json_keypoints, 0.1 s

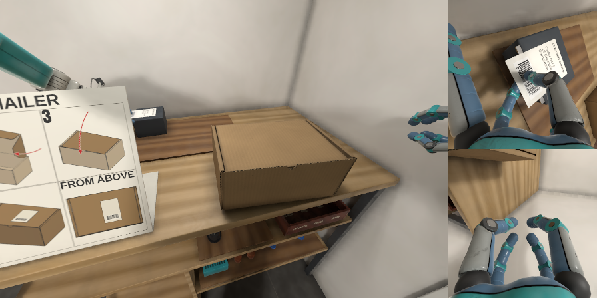R 573 -204 997, 74 46 -49, 67 -41 62, 23, tips 0 -18 123, 18 0 123, 0 18 123, -18 0 124. L 548 621 883, 66 -30 -69, 63 -28 72, 5, tips 0 13 123, 96 0 109, 0 -6 124, -96 0 109. Base. Head 24 36. Camera 156 36 1153, 74 33 -59, 41 -91 0
{"right": {"points": [484.0, -259.3, 1055.8, 558.4, -195.4, 983.3, 587.4, -213.4, 1010.2], "thumb": [0.0, -18.4, 123.4], "index": [18.2, 0.0, 123.5], "middle": [0.0, 18.4, 123.2], "ring": [-18.3, 0.0, 123.6]}, "left": {"points": [468.8, 656.3, 966.4, 555.6, 617.1, 892.3, 539.6, 624.1, 874.2], "thumb": [0.0, 12.8, 123.3], "index": [96.1, 0.0, 108.6], "middle": [0.0, -5.7, 123.8], "ring": [-96.1, 0.0, 108.7]}, "base": [0.0, 0.0, 0.000], "head": [0.418, 0.628]}

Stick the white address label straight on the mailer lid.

{"right": {"points": [484.0, -259.4, 1055.8, 558.5, -195.6, 983.4, 587.3, -213.5, 1010.1], "thumb": [0.0, -18.9, 123.4], "index": [17.7, 0.0, 123.1], "middle": [0.0, 18.3, 123.2], "ring": [-18.2, 0.0, 123.7]}, "left": {"points": [469.0, 656.1, 966.6, 554.2, 617.6, 890.7, 541.5, 623.2, 876.3], "thumb": [0.0, 4.8, 120.3], "index": [93.1, 0.0, 111.6], "middle": [0.0, 1.3, 118.8], "ring": [-94.1, 0.0, 110.7]}}
